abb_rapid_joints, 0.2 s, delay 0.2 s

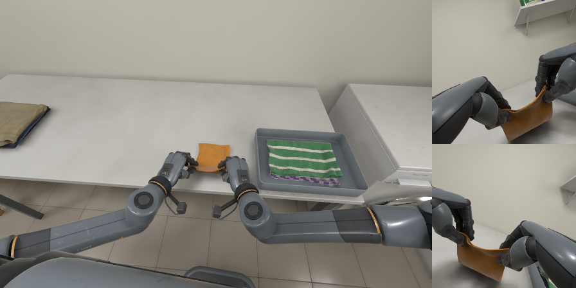R joints 46 47 -99 117 -41 -66 131, 451 38 923, 47 42 -78, 84 6 54, 0, tips 17 38 124, 24 52 125, 6 50 126, -13 47 121. L joints -8 64 -49 123 -60 -38 125, 448 138 925, 53 -34 -78, -83 -5 -55, 0, tips 16 -36 124, 24 -51 125, 6 -50 125, -13 -47 121. Torso joints 718. Base. Head 9 52. Camera 125 11 1467, 61 9 -78, 15 -99 0
T_ROB_R: MoveAbsJ [46.1,47.2,-99.4,116.7,-41.4,-66.0,130.7], vmax, fine, tool0;
T_ROB_R: g_MoveTo 0.0;
T_ROB_R: Set_thumb [16.6,38.3,124.5];
T_ROB_R: Set_index [23.9,52.1,125.4];
T_ROB_R: Set_middle [5.6,50.3,125.9];
T_ROB_R: Set_ring [-12.6,47.4,121.0];
T_ROB_L: MoveAbsJ [-7.8,63.5,-48.6,123.3,-59.6,-38.0,124.8], vmax, fine, tool0;
T_ROB_L: g_MoveTo 0.0;
T_ROB_L: Set_thumb [16.3,-35.6,124.4];
T_ROB_L: Set_index [23.8,-51.0,125.1];
T_ROB_L: Set_middle [5.6,-50.1,125.1];
T_ROB_L: Set_ring [-12.6,-47.4,121.3];
Set_torso [718.2];
Set_base [0.0,0.0,0.0];
Set_head [8.6,51.6];

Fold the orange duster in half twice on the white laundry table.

T_ROB_R: MoveAbsJ [52.2,50.9,-94.5,124.2,-18.0,-61.8,122.8], vmax, fine, tool0;
T_ROB_R: Set_thumb [17.6,51.3,120.4];
T_ROB_R: Set_index [22.9,43.6,122.2];
T_ROB_R: Set_middle [5.6,45.0,123.0];
T_ROB_R: Set_ring [-13.0,47.3,121.0];
T_ROB_L: MoveAbsJ [3.1,71.3,-51.6,133.1,-24.4,-43.0,108.2], vmax, fine, tool0;
T_ROB_L: Set_thumb [17.8,-49.6,120.4];
T_ROB_L: Set_index [22.8,-42.4,122.2];
T_ROB_L: Set_middle [5.6,-46.1,123.1];
T_ROB_L: Set_ring [-12.1,-47.4,121.3];
Set_torso [717.0];
